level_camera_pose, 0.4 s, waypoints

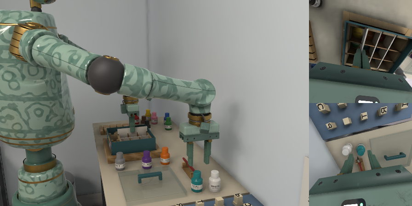R 128 392 837, -1 100 -1, -97 -1 -25, 42. L -105 419 1225, 0 100 0, 25 0 -97, 2. Base. Camera 1299, 0 24 97, 100 2 0
R532598459499600499403499475042 L474605556500600500525500403002 B500500500

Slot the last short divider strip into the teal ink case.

R532598459500600500403500475042 L474607556500600500525500403000
